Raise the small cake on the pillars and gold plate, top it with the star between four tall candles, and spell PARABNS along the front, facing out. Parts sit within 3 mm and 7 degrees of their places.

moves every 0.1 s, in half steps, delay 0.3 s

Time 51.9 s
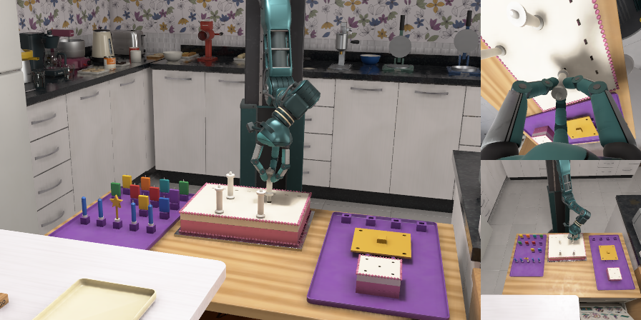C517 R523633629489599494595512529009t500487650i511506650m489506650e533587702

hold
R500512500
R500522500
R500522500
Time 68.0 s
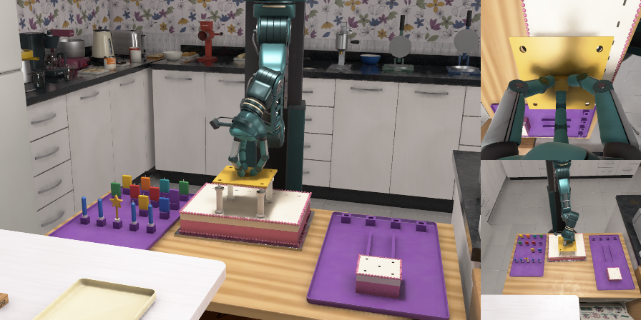C517 R507625618498600500570502572020t500481652i518510652m487507651e524614677

R500500500t501521489i476481483m520489487
R500504503t501521489i476481483m520489487
R498506504500502500500t501521489i476481483m520489487
R497506502t501521489i476481483m520490487
R497508500t501521489i476481483m520490488
R500512500t501521489i476481483m520490488
R500512500t501521489i476480483m520490488
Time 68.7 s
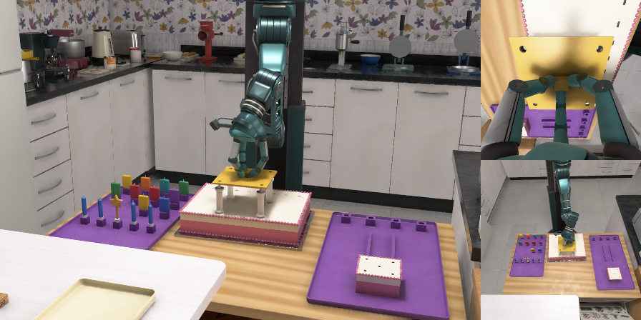C517 R506626618498600500570502571020t500481652i518510652m487507651e524615678

Rt501521489i476480483m520490488
Rt501521489i476480483m520490488
Rt501521489i476480483m520490488
Rt501521489i476480483m520490488
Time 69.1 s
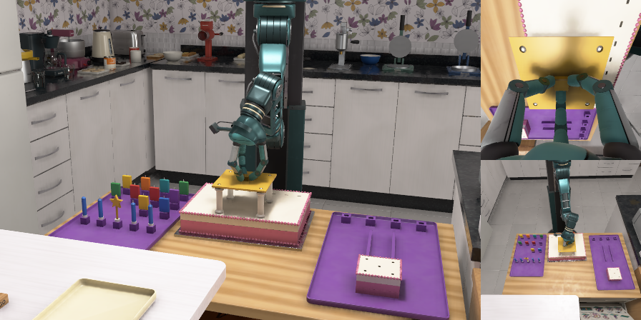C517 R506628618498600500570502571020t500481652i518510652m487507651e524615679

R500502500t501521489i476480483m520490488
R500508500t501521489i476480483m520490488
R501510502t501521489i476480483m520490488
Rt501521489i477480483m519490488
Rt501521489i477480483m519490488
R500506500t501521489i477480483m519490488
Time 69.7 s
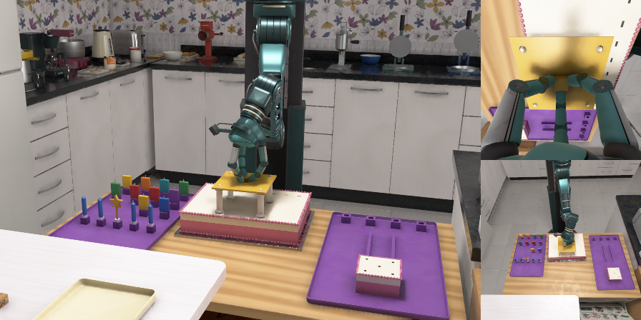C517 R506629618498600500570502571020t500481652i518510652m487507651e524616680

Rt501521489i477480484m519490489
Rt501521489i477480484m519490489
Rt501521489i477480484m519490489
Rt501512494i486489492m511495494
R500502500t500501500i498499500m501499500
Rt500499500i501500500m499500500
R500502500t500499500i501501500m499501500
R500502500t500499500i501501500m498501500
Rt500498500i502501500m498501500
Rt500491500i507504500m489506500
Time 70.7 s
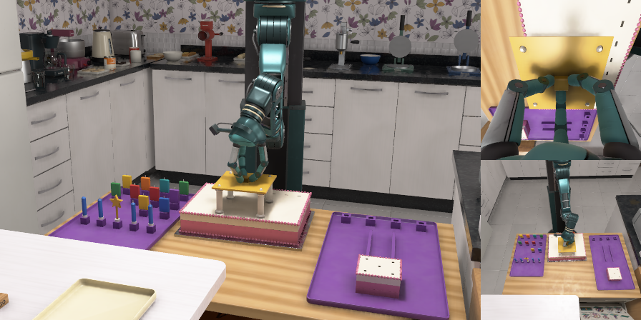C517 R506629618498600500570502571023t500479652i519511652m486508652e524616680

R500500500t500483499i514508500m482510500
R500490500t500477499i521512500m477513500
R500468500t500480499i523513499m474515499
R508448491497498500500t500485501i516509500m482510500
R525438473496498501500t500487501i512507500m487507501
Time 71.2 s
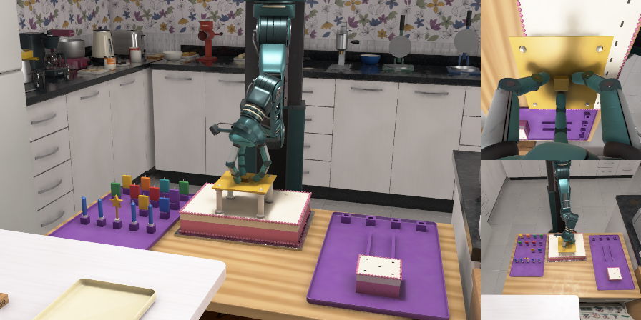C517 R506628618498600500570502571057t500462652i533519652m470518652e524615679

R543442454490496503500t500485501i512507501m489506501
R558452438481490505500t500484500i513508500m488507500
R569462429472486506500t500483500i515508500m486508500
R574470425469484509500t500487500i511506500m488507500
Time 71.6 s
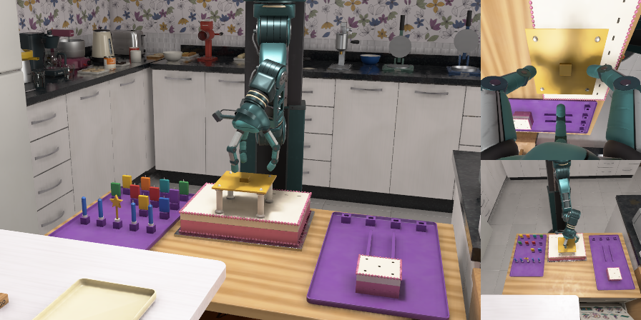C517 R510618614497600497569504572096t500444652i550529652m451528652e525611674

R573472424467486510500i505503500m493504500
R571472425467486510500
R571474425466484511500
R571474425467484513500
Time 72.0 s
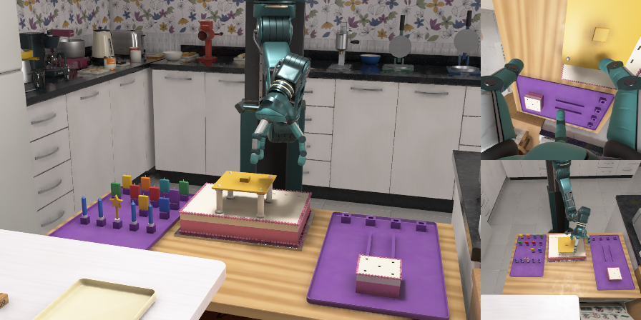C517 R526609596492596474560525576135t500424653i566538653m435538653e536607669

R573474424467486513500
R573472424467486513500
R571474425467486516500
R570474423467488516500
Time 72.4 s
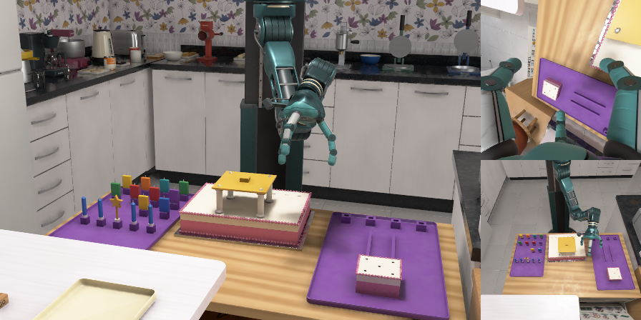C517 R542603579488586451548548573136t500423653i566538653m434538652e544605668

R570474423467490516500
R570474423468490517500
R570476423469490516500
R568476425472490516500
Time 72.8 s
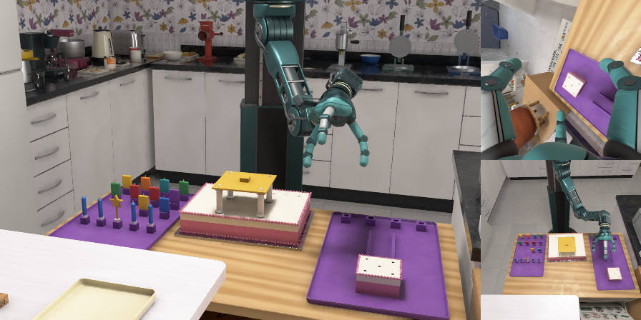C517 R555597564485573433537567565136t500423653i566538653m434538652e550602667

R562478430477492513500
R553480441485496509500
R539484455491498505500
R524488472
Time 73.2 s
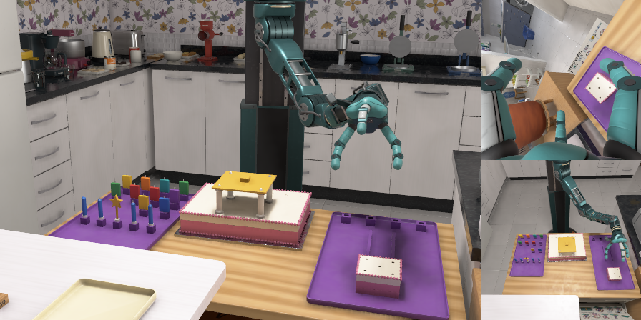C517 R571592548482555419523583551136t500423653i566538653m434538652e557594662

R511494484
hold
R499500498
hold
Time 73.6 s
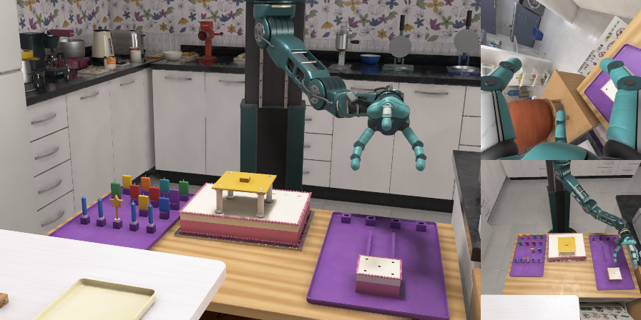C517 R579588539482550415520586546136t500423653i566538653m434538652e564578655

hold
R500500500
R500508500e500510500
R500518500e500520500
R500528500e500530500
R500536500e500538500
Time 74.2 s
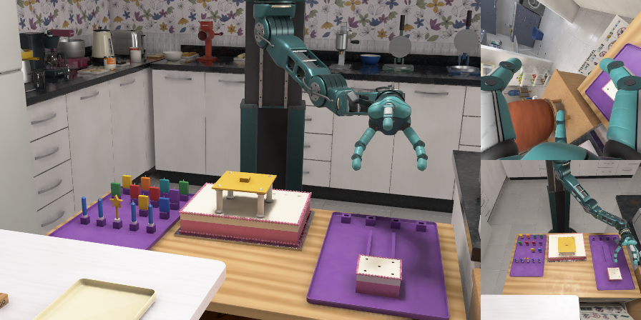C517 R579589539482550415520586546136t500423653i566538653m434538652e564578655

R500546500e500544500
R500554500e500546500
R500554500e500546500
R500552500e500546500
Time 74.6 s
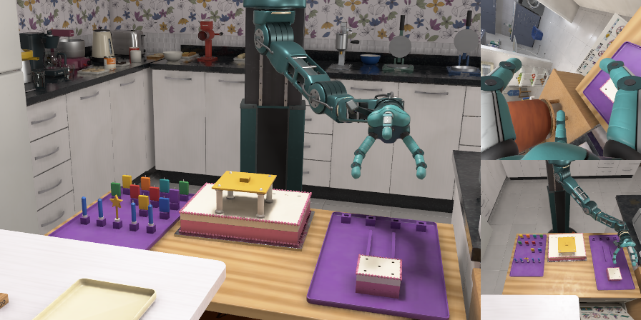C517 R579594539482550415520586547136t500423653i566538653m434538652e564584655

R500546500e500544500
R500542500e500544500
R500540500e500544500
R500542500e500544500
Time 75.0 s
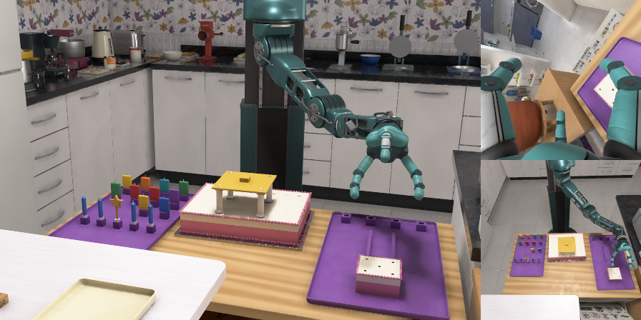C517 R579607539482550415520586547136t500423653i566538653m434538652e564596655

R500544500e500544500
R500544500e500544500
R500544500e500544500
R500546500e500544500
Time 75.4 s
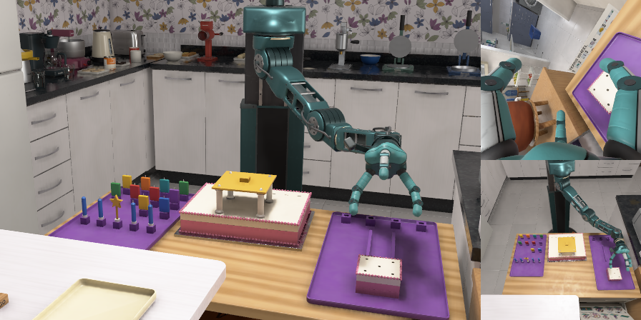C517 R579617539482550415520586546136t500423653i566538653m434538652e564606655

R500544500e500544500
R500544500e500544500
R500542500e500544500
R500544500e498544501
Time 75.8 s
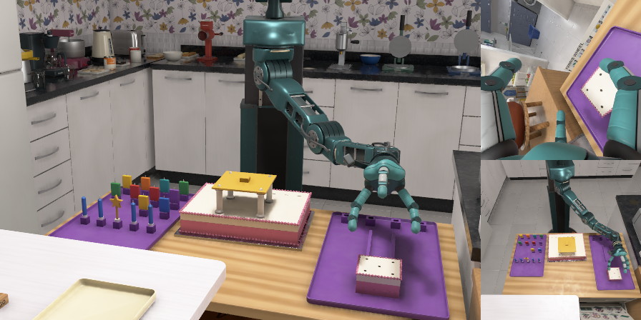C517 R579625539482550415520586546136t500423653i566538653m434538652e564613655

R500542500e498544501
R498542501e500544500
R500538500e500542500
R500532500e500542500
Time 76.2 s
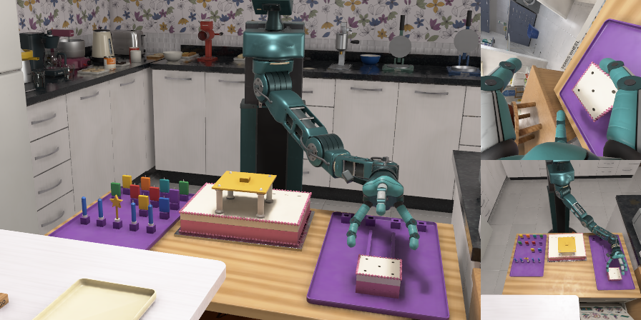C517 R579636539482550415520586546136t500423653i566538653m434538652e564625655

R500520500e500532500
R500510500
hold
R498500501
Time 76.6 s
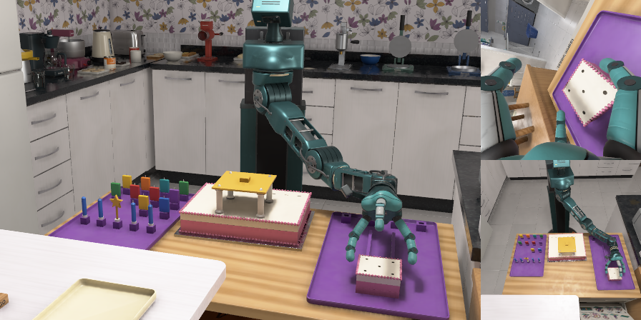C517 R579644539482550415520586547136t500423653i566538653m434538652e564633655

hold
hold
R497526500t500502500i499500500m501499500
R497548500t500507500i494497500m506497500
